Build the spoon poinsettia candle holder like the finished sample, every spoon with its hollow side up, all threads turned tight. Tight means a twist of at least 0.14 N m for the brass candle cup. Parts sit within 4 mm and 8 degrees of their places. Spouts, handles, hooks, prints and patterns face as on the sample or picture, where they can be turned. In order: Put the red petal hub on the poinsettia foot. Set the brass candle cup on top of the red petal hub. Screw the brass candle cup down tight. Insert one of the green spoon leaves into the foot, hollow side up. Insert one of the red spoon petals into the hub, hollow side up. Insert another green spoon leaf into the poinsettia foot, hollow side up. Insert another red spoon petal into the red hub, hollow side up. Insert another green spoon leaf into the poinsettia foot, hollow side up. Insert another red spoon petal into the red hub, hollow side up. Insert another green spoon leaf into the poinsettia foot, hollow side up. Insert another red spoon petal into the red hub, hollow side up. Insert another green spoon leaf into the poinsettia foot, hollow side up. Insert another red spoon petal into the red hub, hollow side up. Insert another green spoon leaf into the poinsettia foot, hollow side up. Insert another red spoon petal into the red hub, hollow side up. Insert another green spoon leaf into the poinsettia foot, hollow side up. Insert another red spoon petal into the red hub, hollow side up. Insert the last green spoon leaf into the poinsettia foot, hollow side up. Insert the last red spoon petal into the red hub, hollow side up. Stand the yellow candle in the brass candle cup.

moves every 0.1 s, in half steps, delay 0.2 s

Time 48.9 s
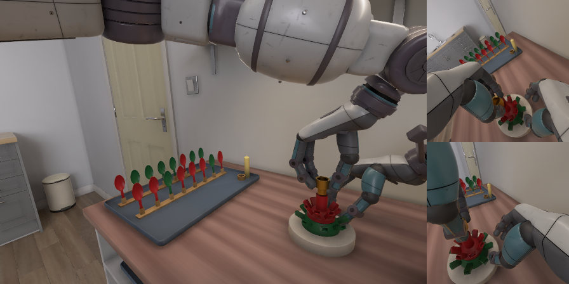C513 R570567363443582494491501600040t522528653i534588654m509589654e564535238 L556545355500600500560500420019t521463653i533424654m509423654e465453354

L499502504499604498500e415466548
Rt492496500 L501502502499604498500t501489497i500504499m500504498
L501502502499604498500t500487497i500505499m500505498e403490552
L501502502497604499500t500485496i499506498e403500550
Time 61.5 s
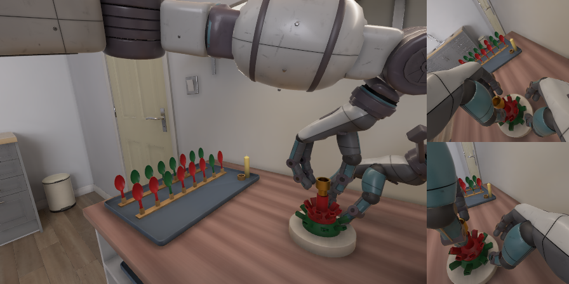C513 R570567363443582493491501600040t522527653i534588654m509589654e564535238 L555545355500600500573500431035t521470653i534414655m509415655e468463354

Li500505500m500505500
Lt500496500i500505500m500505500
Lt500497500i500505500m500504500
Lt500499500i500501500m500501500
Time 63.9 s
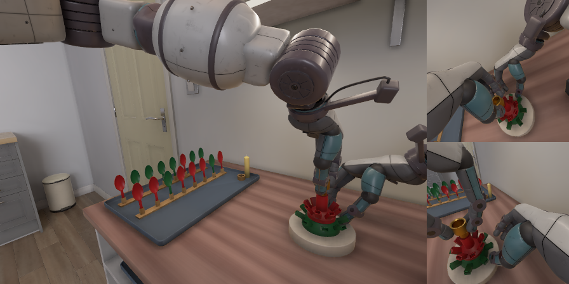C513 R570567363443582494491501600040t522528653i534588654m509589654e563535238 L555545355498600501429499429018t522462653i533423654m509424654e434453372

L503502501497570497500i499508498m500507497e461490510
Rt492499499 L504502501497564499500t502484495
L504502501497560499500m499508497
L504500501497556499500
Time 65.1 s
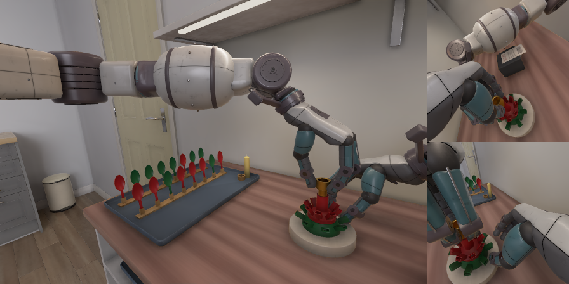C513 R570567363443582493491502600041t522527653i534588654m509589654e564535238 L555545355501600500417501556018t521462653i534424654m508424654e423483379

Rt492500500 L503500501501526502500t501486496m500505498
Rt492500500
L503500501501500502500
hold
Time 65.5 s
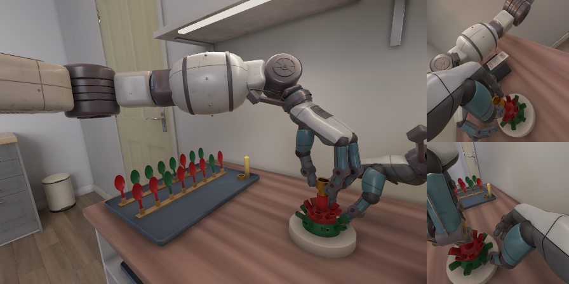C513 R571567363443582493491501600040t523528653i534588654m509589654e564535238 L555545355501600500437501577018t522462653i534424654m508425654e430492376

Lt500492498i499503499m500503499
L502500499t500499500i500501500m500501500
Lt500501500i500499500m500499500
hold
Lt500500499i500499500m500499500
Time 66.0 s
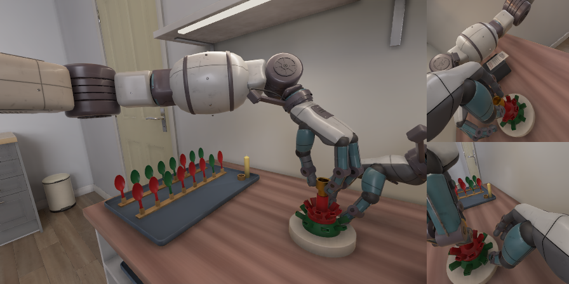C513 R571567363443582493491501600040t522528653i534588654m509589654e564535238 L555545355500600500437500577020t521464653i534423654m508424654e430491376

Rt491500500 L503502501i500498500m500498500
L503502501500488500500t500503500i500495500m500495500
L503502501500460500500t500506500i500493500m500492500
L503502501498438501500t500506500e454458519
L501502502498432501500t500503500
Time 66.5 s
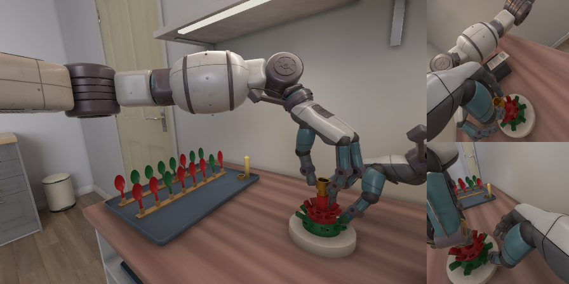C513 R571567363443582493491501600040t523528654i534588654m509589654e564535238 L555545355500600500431500572027t521467653i534419654m508420654e428491377

L501502504499434498500t500500501
Rt492499499 L503504501499436498500i500499500m501499500e473452509
L501502504500436500500t500499500
L503502501500436500500e486488502
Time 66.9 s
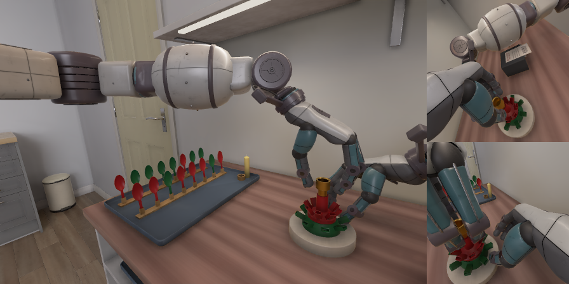C513 R570567362443582493491501600040t522528654i534588654m509589654e564535238 L555545355500600500407500537036t521471653i534415654m508415654e421483380

L503502501501436497500
L501504504502434499500
L501504504500430500500
L504504501500424500500
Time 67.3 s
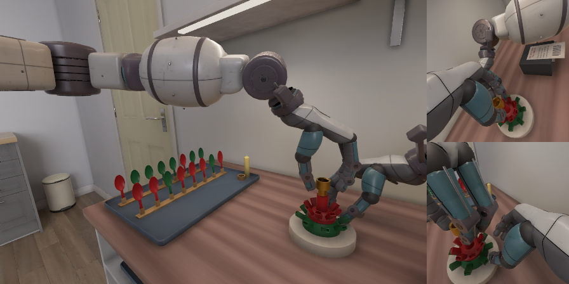C513 R570567363443582494491501600040t522528653i534588654m509589654e563534238 L556545355500600500400500490035t521470653i534414654m509414654e419478380

L504504501503414501500e554496485
L503502503503404501500
L503502503503400501500e586496468
L503504503501398502500
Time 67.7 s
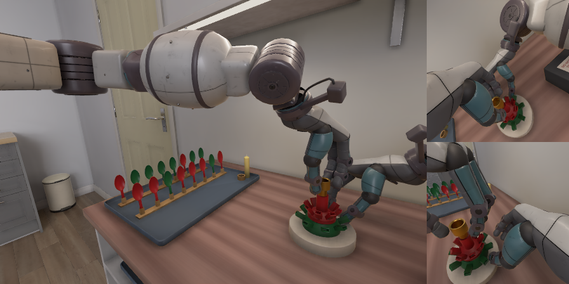C513 R570567363443582493491501600040t522528653i534588654m509589654e564535238 L555545355501600499428500431036t521470653i534414654m509414654e430478377

L503502503501396504500e600508453
L501506502502394506500e604494446
L501504502502396506500e601452440
L501504502501400504500e595426436
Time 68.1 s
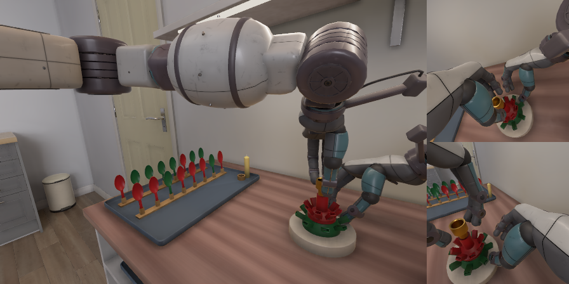C513 R570567363443582493491501600040t522528653i534588654m509589654e563535238 L555545355502600498485499401036t521470653i534414654m509414654e444479371

Rt492500500 L501500502503414503500e577430440
L501498502501432504500e557452450
L501500504499462504500
hold
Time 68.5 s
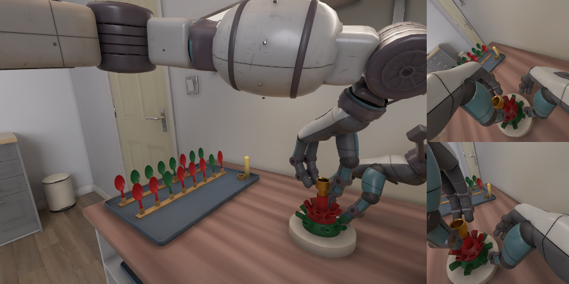C513 R570567362443582493491501600040t522528653i534588654m509589654e563535238 L555545355501600500559499419036t521470653i534414654m509414654e465465357

L501504504501498502500
Rt492499500
L503502501
Lt500499500i500501500m500501500
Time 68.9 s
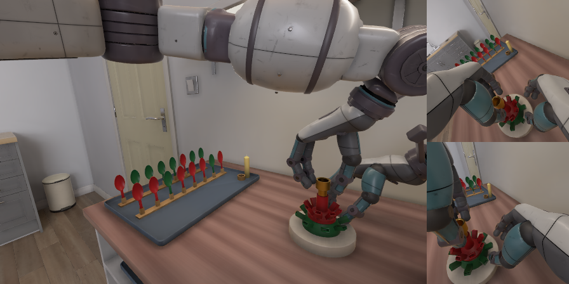C513 R570567363443582493491501600040t522528653i534588654m509589654e563535238 L555545355500600500568500426036t521470653i534414654m509414654e466465355

Lt500495500i500504500m500505500
hold
Lt500496500i500504500m500505500
Lt500497500i500504500m500505500
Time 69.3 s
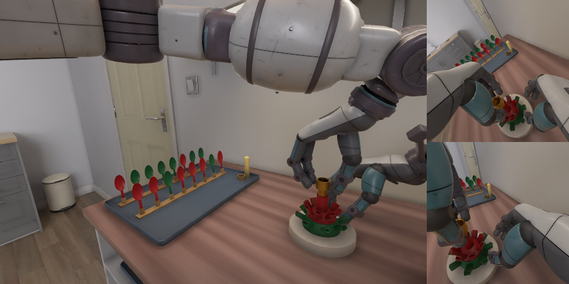C513 R571567363443582493491501600040t522528653i534588654m509589654e563535238 L555545355500600500568500426033t521469653i534416654m509416654e466465355

Lt500501500i500504500
Lt500501500i500499500m499500500
Lt501490498i499503499m499503499
Rt492498499 Lt502475493i498510497m499510496
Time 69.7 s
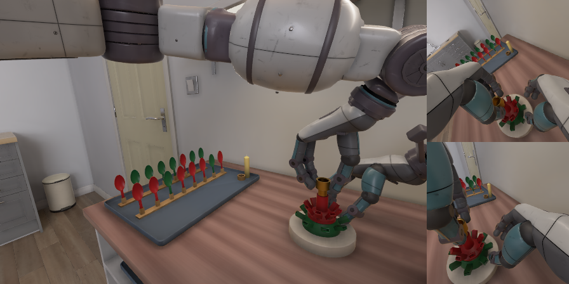C513 R571567363443582493491501600040t522528653i534588654m509589654e563535238 L555545355500600500568500426023t521465653i534421654m509422654e466465355

Lt504464487i498517495m499516493
hold
Lt503469489
Lt503473490i498512496m500512495
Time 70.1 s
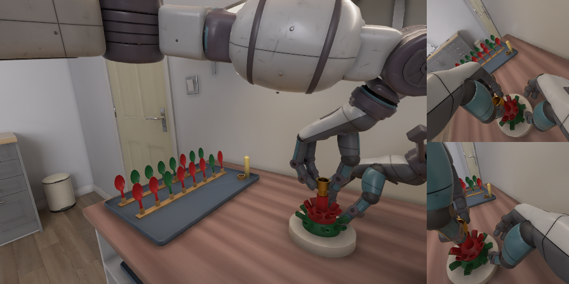C513 R570567363443582494491501600040t522528653i534588654m509589654e563535238 L555545355500600500568500426016t522461653i534424654m508425653e466465355

L501502504t502477492i498510497m500510496
Rt492499500 Lt502481494i498507498m500508497
Lt501484495i498506498m500506497
L501502504500506500500t501486496i499505498m500505498
L501502504500530500500t501488497i499505499e479482513
L501502504498558501500
L500502506498582501500t501486497m500506498e446462534
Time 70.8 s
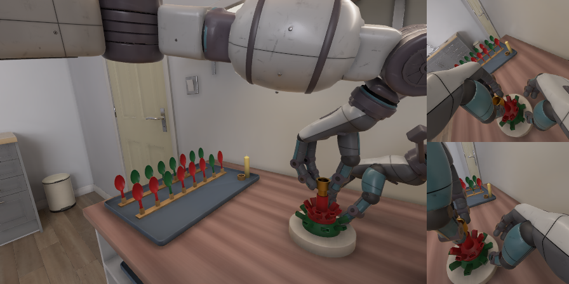C513 R570567363443582494491501600040t522528653i534588654m509589654e563535238 L555545355500600501564500423018t522462653i534423654m509424654e466465355

L502504506500596500500t501487496
L501504504499604498500e417468548
L501502504497604499500t501488497i499504499m500504499
L503502503497604499500t501489497m500504498e405492550
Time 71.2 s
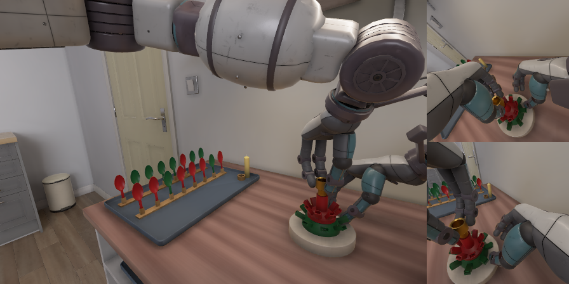C513 R570567362443582494491501600040t522528653i534588654m509589654e563535238 L555545355499600501497501400018t521462653i533424654m509424654e452457364

L503502503497604499500e405498545
L503502501497602499500
L503502501497596497500t501487496m500505498e422506531
Rt492499500 L503502503497584497500i500505498e439490520
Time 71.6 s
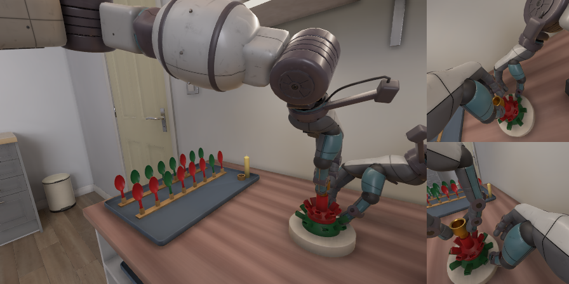C513 R570567363443582494491501600040t522528653i534588654m509589654e564535238 L555545355499600501436500423018t521462653i533423654m509424654e437455371

L503502501497570499500t501486496m500506498
L503502501497562499500t501485496i499506498
Rt492500500 L503502501496560499500t502484495i499507498m500507497e480514509
L503502501497556499500t502483495m500508497
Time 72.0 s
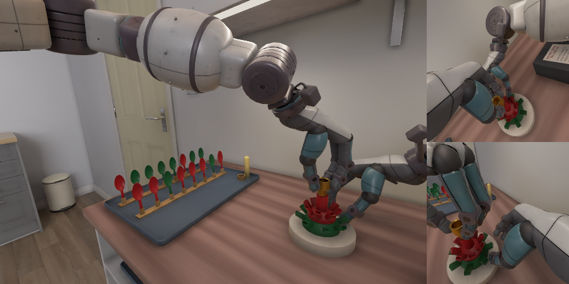C513 R570567363443582494491501600040t522528653i534588654m509589654e563534238 L555545355499600502404500472018t521462653i534424654m509424654e425455376

L504502501497554499500
Rt492500500 L504500501498552501500e492572513
L504502501498556501500e494600513
L504500501500562500500e508622506
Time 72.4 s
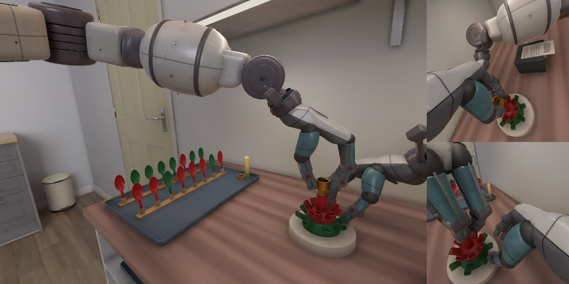C513 R570567363443582493491501600040t522528653i534588654m509589654e564535238 L555545355500600500401500514018t521462653i534424654m509424654e422460378

L503500503500566500500t502485496i499505499m499506498e520624496
L503500503500566500500e537608486
L503502501501564502500t501486496
Rt492499500 L503502501501550502500t500488497m500505498
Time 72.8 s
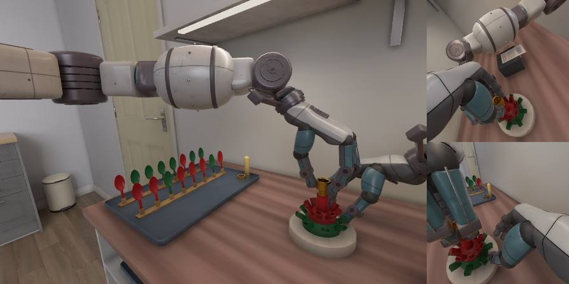C513 R570567363443582493491502600040t522528654i534588654m509589654e564535238 L555545355501600500421501561018t523462653i534423654m509424654e425489378

L503500501499526503500i499505498
Lt500489497m500504498
Lt500490497i499504498
hold
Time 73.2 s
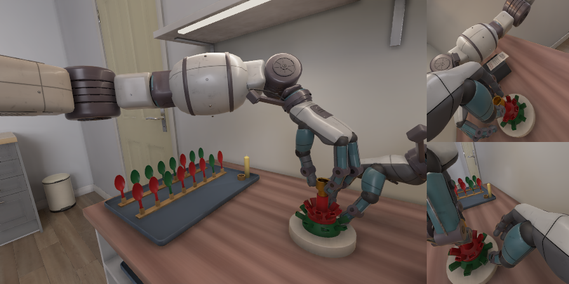C513 R571567363443582493491501600040t522528654i534588654m509589654e564535238 L555545355501600499437501578018t522462653i534423654m509424654e430493376

L503502501t500494499i499503500m500503499
Rt492499499 L504502499t500499500i500501500m500501500
Lt500501500i501500500m500499500
Li500499500
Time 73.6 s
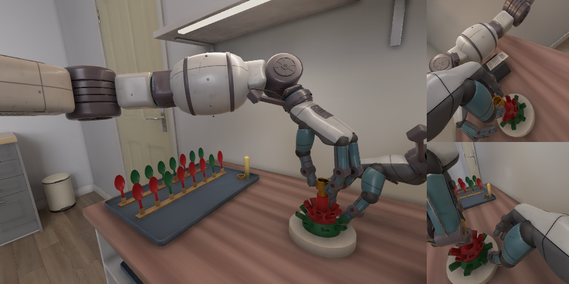C513 R571567363443582493491501600040t522528654i534588654m509589654e564535238 L555545355500600500437500578019t522463653i534423654m509424654e431493376

Lt500500499i500498500m500498500
hold
L503504501500484500500t500503500i500495500m500495500
L503504501500454500500t500506500i500494500m500492500
L503502501500432500500t500506500i500495500e445468520
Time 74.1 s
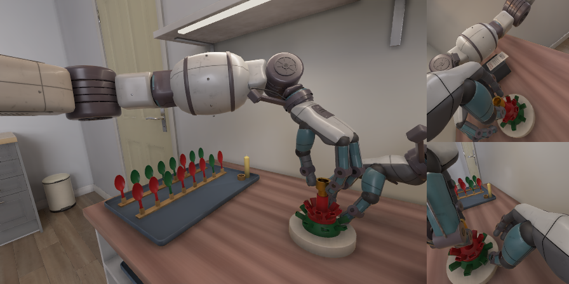C513 R570567363443582493491501600040t522528653i534588654m509589654e564535238 L555545355500600500437500578023t522465653i534421654m509422654e431493376

L501500502500430500500t500503500i500497500e451450518
Rt491499499 L501500502499434498500t500500501
L503504501499436498500t500499500
Rt491499500 L501504502499436498500e481484506
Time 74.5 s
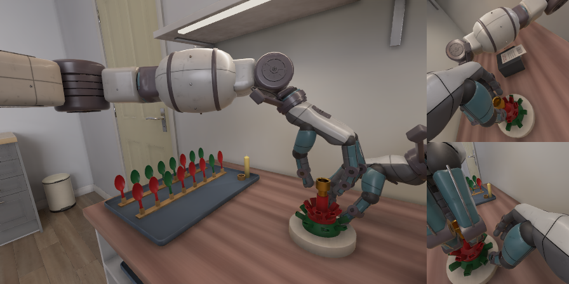C513 R570567363443582494491501600040t522528653i534588654m509589654e563535238 L555545355499600500408499540036t522471653i534415654m509414654e421484380

L503500501500436500500e492498502
L501502504500434500500
L503502503502430499500
L503504503502426499500
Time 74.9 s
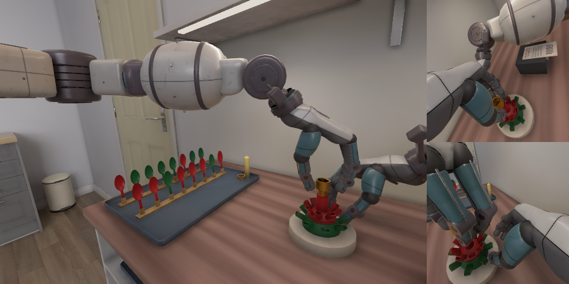C513 R570567363443582494491501600040t522528653i534588654m509589654e564535238 L555545355500600499400500499035t522470653i534415654m509414654e418482380

L503502503502422499500e543492488
L503502503501412502500
L503502503501400502500e583494471
L503504503503392501500
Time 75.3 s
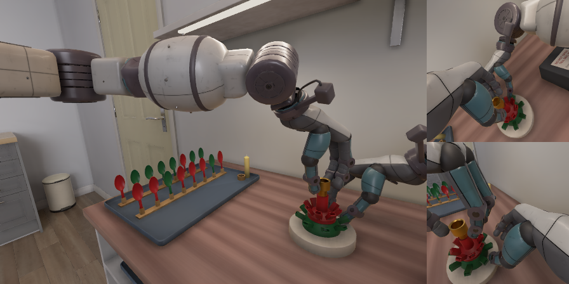C513 R570567363443582493491501600040t522528653i534588654m509589654e564535238 L555545355501600499415500447035t522470653i534415654m509414654e423482379

L503502503503390503500e607506453
L502506499501388504500e607496449
L502504499501388504500e611452439
L501504502502398506500e598430439
